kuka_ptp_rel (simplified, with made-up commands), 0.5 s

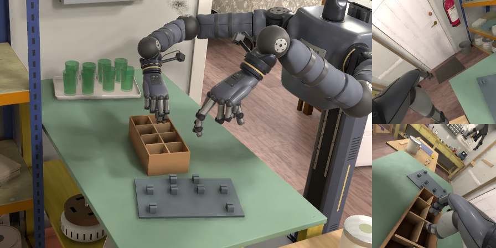R joints 77 40 -77 81 106 -61 -44, 594 -119 927, 3 8 -100, 23 97 8, 25, tips 15 26 125, 24 66 125, 6 66 125, -10 40 66, -21 39 60. L joints 96 37 -58 56 64 -86 13, 707 345 1154, 0 0 -100, -100 0 0, 96, tips 15 12 123, 23 -106 124, 6 -106 125, -10 -40 67, -22 -39 60. Torso joints 650. Base. Camera 1432 1296 1771, -49 -74 -46, -85 51 9

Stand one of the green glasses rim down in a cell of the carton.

R: PTP_REL {A1 -1.30, A2 17.54, A3 1.27, A4 9.09, A5 0.72, A6 0.56, A7 3.05}
R: GRIP(63.4)
R: SET_thumb({thumb_x -0.1, thumb_y -11.9, thumb_z -0.2})
R: SET_index({index_x 0.0, index_y 12.5, index_z 0.0})
R: SET_middle({middle_x 0.0, middle_y 12.3, middle_z 0.0})
L: PTP_REL {A1 -0.02, A2 0.09, A3 0.04, A4 -0.06, A5 0.07, A6 0.04, A7 -0.12}
